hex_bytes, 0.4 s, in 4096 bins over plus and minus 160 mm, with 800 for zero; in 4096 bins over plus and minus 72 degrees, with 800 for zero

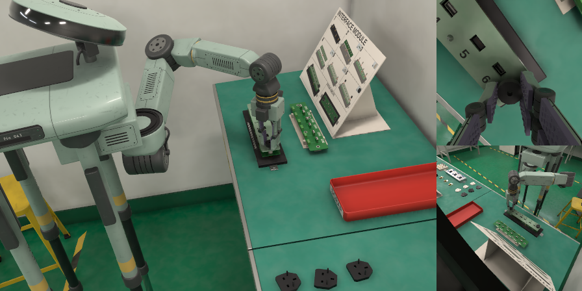R 60 866 1173, 0 100 0, 86 0 -51, 25. Base. Camera 939, -7 59 80, 99 11 0

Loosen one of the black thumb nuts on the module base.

7F97FE7FF8037FC2F1AE6800800800
